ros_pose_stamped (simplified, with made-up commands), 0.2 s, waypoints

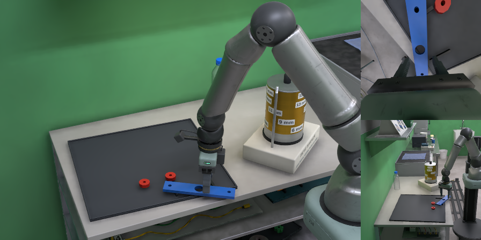R 305 -316 782, 3 -1 -100, -48 -88 0, 61. Camera 820 860 1761, -30 -81 -51, -93 36 -2
pose: {position: {x: 0.3047, y: -0.3162, z: 0.7820}, orientation: {x: 0.968, y: -0.249, z: 0.017, w: 0.003}}
gripper: {position: 0.0610}

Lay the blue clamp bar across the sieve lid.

pose: {position: {x: 0.3066, y: -0.3163, z: 0.7649}, orientation: {x: 0.967, y: -0.252, z: 0.028, w: 0.007}}
